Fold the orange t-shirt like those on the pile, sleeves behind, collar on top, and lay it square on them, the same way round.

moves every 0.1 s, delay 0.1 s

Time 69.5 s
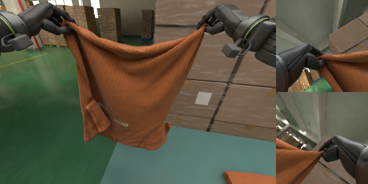C532 R549506352472543586486410540000t507544600i519544605m500550607r490540603l477542592e621528259 L453506347543548576489587451000t513456600i519447606m503451604r489456602l477454592e386514244 E497532

R506500498 L494499498e496507501
R506500498 L493499498e495508501
R507500498500501501500 L493500498
R507499499 L493499498500500499500
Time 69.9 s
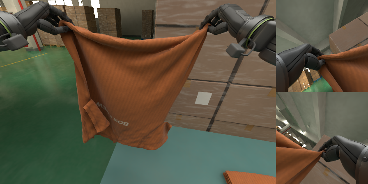C532 R551506352472542586486409540000t507544600i519544605m500550607r490540603l477542592e622529258 L451506347542548577489587451000t513456600i519447606m503451604r489456602l477454592e384516244 E497532

R507500499 L494499498
R507500499 L494499498e497506500
L495499498e497506500
R503499498
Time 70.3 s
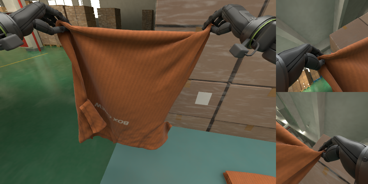C532 R553506352472542586487409540000t507544600i519544605m500550607r490540603l477542592e622531257 L449506347543548576490587451000t513456600i519447606m503451604r489456602l477454592e383517243 E497532

hold
hold
hold
hold
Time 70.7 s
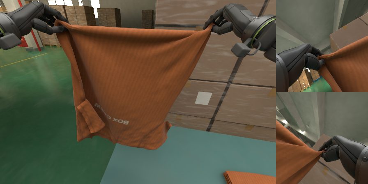C532 R554506352472542586487409540000t507544600i519544605m500550607r490540603l477542592e623531257 L448505347543548576490587451000t513456600i519447606m503451604r489456602l477454592e383518243 E497532

L500499497
hold
hold
hold
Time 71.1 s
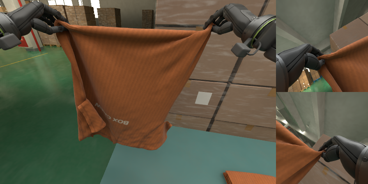C532 R554506352472542586487409540000t507544600i519544605m500550607r490540603l477542592e623531257 L448505347543548576490587451000t514456600i519447606m503451604r489456602l477454592e383518243 E497532

hold
Ll500501500
hold
hold
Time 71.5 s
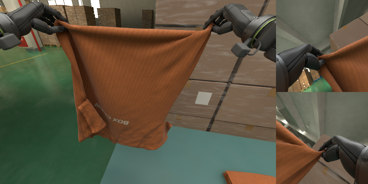C532 R554506352472542586487409540000t507544600i519544605m500550607r490540603l477542592e623531257 L448505347543548576490587451000t514457600i519447606m503451604r489456602l477454592e383518243 E497532

hold
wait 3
Lt504478486
hold
hold
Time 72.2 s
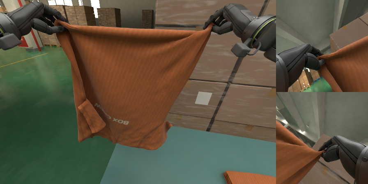C532 R554506352472542586487409540000t507544600i519544605m500550607r490540603l477542592e623531257 L448505347543548576490587451000t514456600i519447606m503451604r489456602l477455592e383518243 E497532

Li497525489
hold
R501499501 L501499500
R505499506 L504499505
R509499514500499500500 L509499514501499501500m500509496e504502521
R515500524499498500500 L515500523e507503532
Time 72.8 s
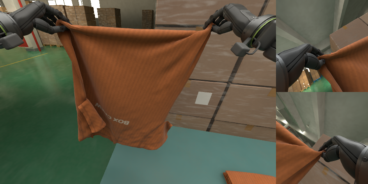C532 R555505354472542586487409540000t507544600i519544605m500550607r490540603l477542592e622531257 L449505348543548577490587451000t515456600i521447606m504450605r489456602l477455592e383518244 E497532

R518500531499497501500 L519500531501498501500e511501538
R521499534 L521500534501498501500i496526489
R521499534499498501500 L521499534501498501500
R521498533499498501500 L521499533502498501500r500501500
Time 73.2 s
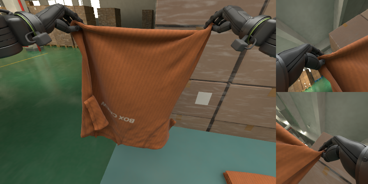C532 R560506365469543585487410541000t507544600i519544605m500550607r490540603l477542592e621530260 L455506359540549578489587451000t513457600i519447607m502451605r489456602l477455592e387518255 E497532

R520498532499497501500 L521498532502498501500t504477485l500501500
R520498532 L521499533502498500500
R520498533499498501500 L521499533502498501500i498527488
R520498534499498501500 L521499534502497500500
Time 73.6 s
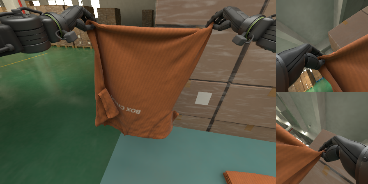C532 R567506377466544583486410542000t507544600i519544605m500550607r490540603l477542592e617526265 L463506371538548579489587452000t513456600i518447607m502451605r489457602l477455592e394516267 E497532

R520498534499498501500 L521499534502497501500m502509496e531498531
R520498534499498501500 L520499534
R520498534499498501500 L520498533502498501500
R520497533499498501500 L520498533502498501500
